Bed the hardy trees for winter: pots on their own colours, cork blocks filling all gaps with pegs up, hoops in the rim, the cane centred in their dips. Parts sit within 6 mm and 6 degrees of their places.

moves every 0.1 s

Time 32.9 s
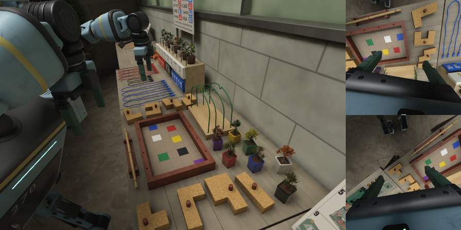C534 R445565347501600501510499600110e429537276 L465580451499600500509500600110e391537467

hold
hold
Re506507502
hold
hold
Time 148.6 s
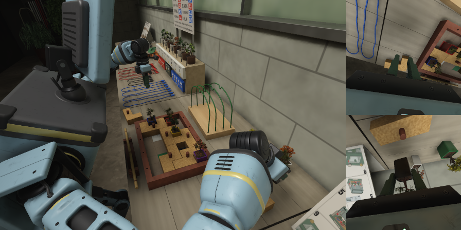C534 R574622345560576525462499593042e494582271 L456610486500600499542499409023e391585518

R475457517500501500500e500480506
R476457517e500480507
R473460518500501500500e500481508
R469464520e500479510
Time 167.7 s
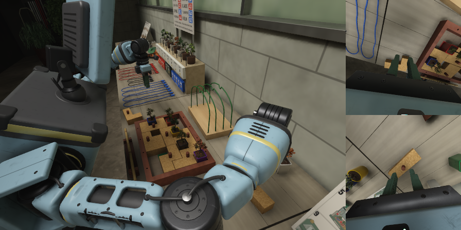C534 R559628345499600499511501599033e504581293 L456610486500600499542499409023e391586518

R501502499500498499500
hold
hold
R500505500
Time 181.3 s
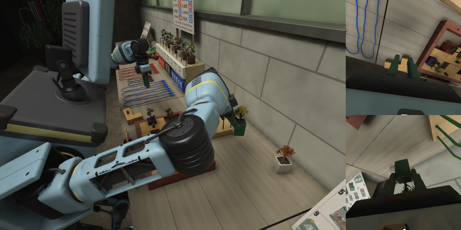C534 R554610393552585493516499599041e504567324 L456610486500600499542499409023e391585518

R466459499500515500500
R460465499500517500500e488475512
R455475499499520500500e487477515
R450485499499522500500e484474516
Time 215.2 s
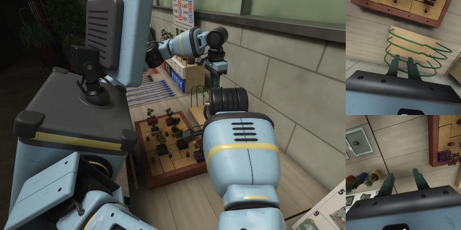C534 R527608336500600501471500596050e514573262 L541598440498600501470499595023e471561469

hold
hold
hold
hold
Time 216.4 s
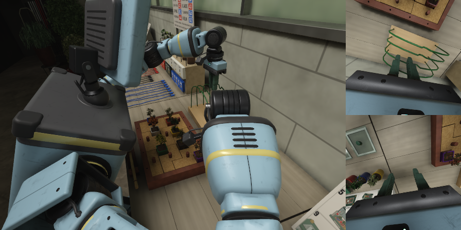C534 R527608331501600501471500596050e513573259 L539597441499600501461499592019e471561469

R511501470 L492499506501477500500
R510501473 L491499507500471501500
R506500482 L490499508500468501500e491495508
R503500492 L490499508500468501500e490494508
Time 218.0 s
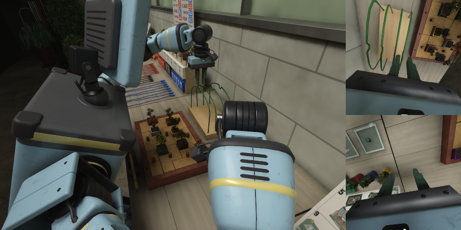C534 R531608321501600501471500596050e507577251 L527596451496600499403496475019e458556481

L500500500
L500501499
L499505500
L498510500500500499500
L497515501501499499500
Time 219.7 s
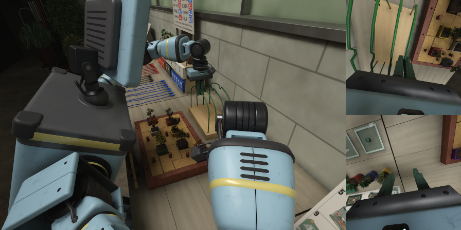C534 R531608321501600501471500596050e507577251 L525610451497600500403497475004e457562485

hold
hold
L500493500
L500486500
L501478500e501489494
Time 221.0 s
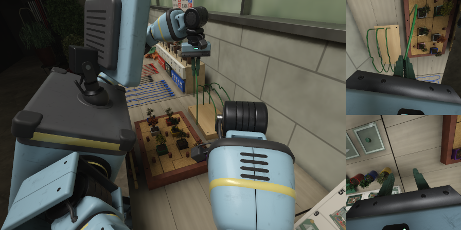C534 R531608321501600500471500596050e507577251 L519577435498600501400498508004e458548475

L484470459500524499500e503484481
L482480455500527499500
L480492452500529500500
L481505451500529500500
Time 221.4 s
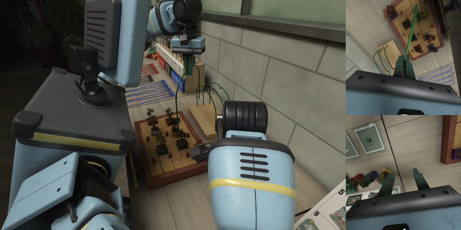C534 R531608321501600501471500596050e507577251 L510570416499600502412498547004e460543467

L482516452499528500500
L483525455499526500500e512505490
L484529458499525500500
L484532459500524500500
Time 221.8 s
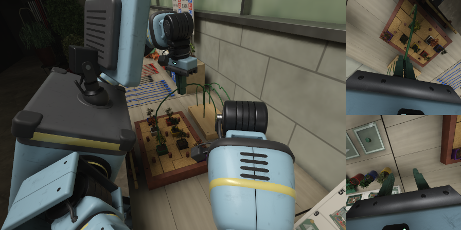C534 R531608321501600501471500596050e507577251 L503580399499600501434499575004e465545462

L485532459500523500500
L485531461499522500500
L487528466499520500500
L490520475499515500500
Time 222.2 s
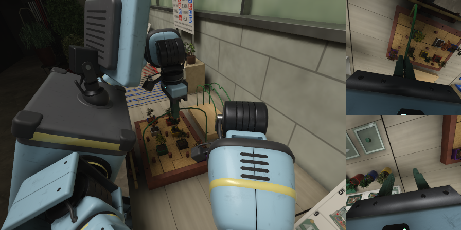C534 R531608321501600500471500596050e507577251 L496594381500600501465499594004e473550454

L494512485500509500500
L497505493500504500500
hold
L500500500
hold
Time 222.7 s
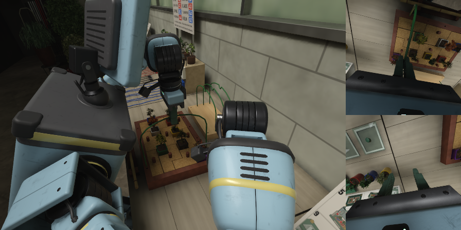C534 R531608321501600501471500596050e507577251 L495596378500600501470499595004e475551452

hold
L500501500
L499503500e498498502
L499505501
L499505501
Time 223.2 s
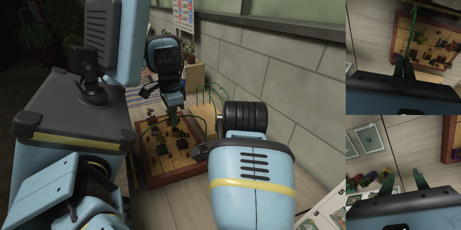C534 R531608321501600501471500596050e507577251 L495598378500600501470499595004e474551452

L499505500
L500505500
L500506500
L500506500
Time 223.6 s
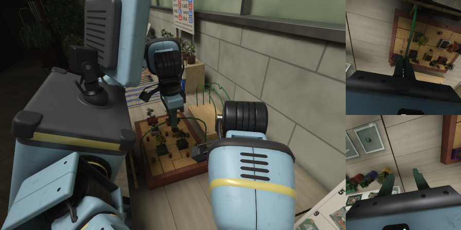C534 R531608321501600501471500596050e507577251 L494600378500600501470499595004e475552452

L500506500
L500505500
L500505500
L500506500
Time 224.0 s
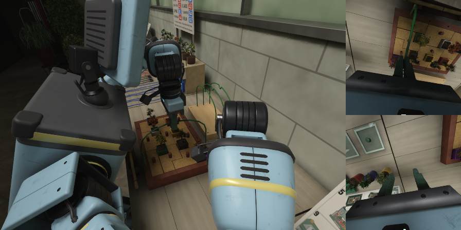C534 R531608321501600501471500596050e507577251 L494603378500600501470499595004e475553453

L500506500
L500505500
L500505500
L500506500
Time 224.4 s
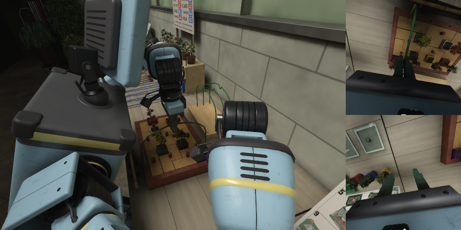C534 R531608321501600501471500596050e507577251 L494605378500600501470499595004e476554453

L500506500
L500505500
L500505500
L500504500
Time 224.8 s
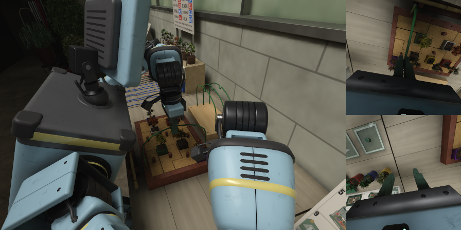C534 R531608321501600501471500596050e507577251 L494608378500600501470499595004e477556453

L500502500
L500501500500500500515
hold
hold
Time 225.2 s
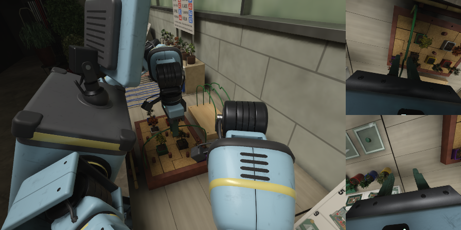C534 R531608321501600501471500596050e507577251 L494608378500600501470499595019e477556453

hold
hold
hold
L500494500
L500487501
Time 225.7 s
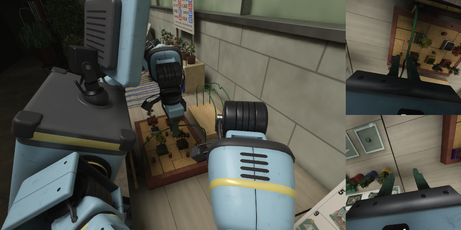C534 R531608321501600501471500596050e507577251 L494608378500600501470499595019e477556453

L501477503500502499500
L504472508500505499500
L511480524500515500500e492499516
L519492540500524500500
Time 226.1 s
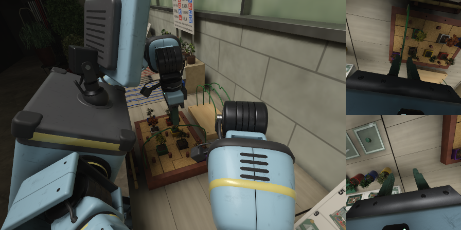C534 R531608321501600501471500596050e507577251 L496598381501600501476500597019e474553456

L523499548501529500500
L523500549501530500500
L523500548501530500500e488509526
L523499548501530499500e484501523
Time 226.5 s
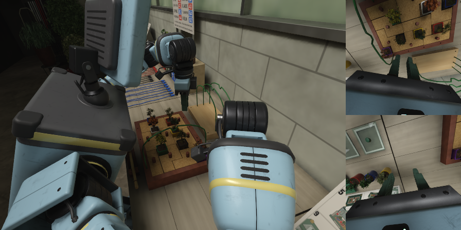C534 R531608321501600501471500596050e507577251 L506597401500600501519499598019e470560469

L523499548501529499500
L523500548501529499500e488506518
L523500548501530499500e487502516
L523499547502530498500e490504513
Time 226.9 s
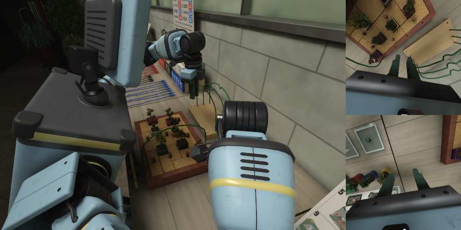C534 R531608321501600501471500596050e507577251 L518597424502600501564498577019e465562478

L523499547501530498500e494508511
L523500547501530499500e493504509
L521500544501528499500e494498505
L519499539501524498500e497500503
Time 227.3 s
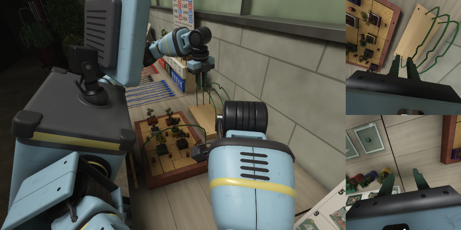C534 R531608321501600500471500596050e507577251 L528597444503600501590497543019e462563481

L514499528501518499500
L509500517501512499500
L504500507
hold
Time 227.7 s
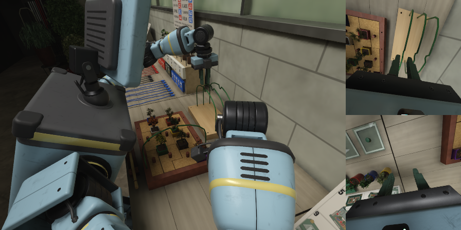C534 R531608321501600501471500596050e507577251 L532596453504600500597496525019e462565482

L500500500500500500500
hold
hold
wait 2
L501505500
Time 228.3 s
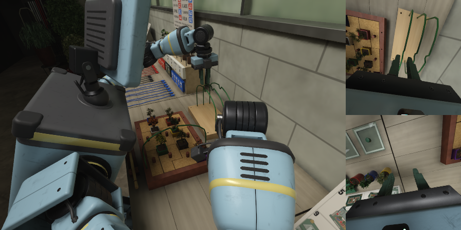C534 R531608321501600501471500596050e507577251 L532596453504600500597496525019e462565482

L503510500500500501500
L504516500500500502500
L503518500500500502500
L501519500
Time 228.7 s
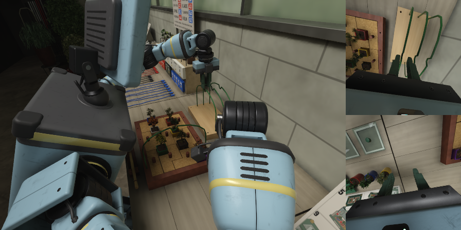C534 R531608321501600501471500596050e507577251 L534602453502600500597498525019e463568482

L501517500
L500515500
L500512501
L500507501
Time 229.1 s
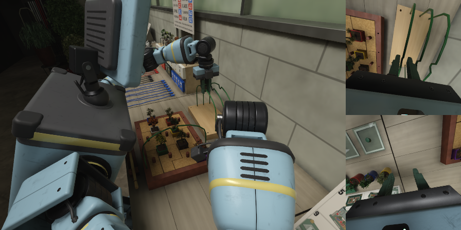C534 R531608321501600501471500596050e507577251 L534609453502600500597498525019e463571483

Le499496500
hold
L500499500500500500481
hold
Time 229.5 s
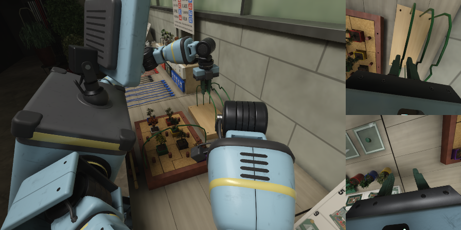C534 R531608321501600501471500596050e507577251 L534610453502600500597498525011e463570483

hold
hold
hold
hold
L500493500
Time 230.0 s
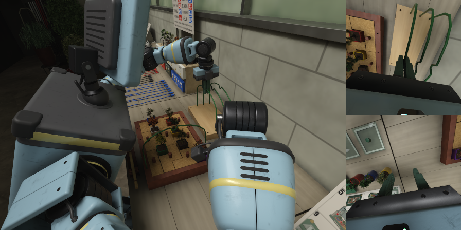C534 R531608321501600501471500596050e507577251 L534609453502600500597498525004e463570483

L500486500
L500479499
L499475499
L497473498500499500500
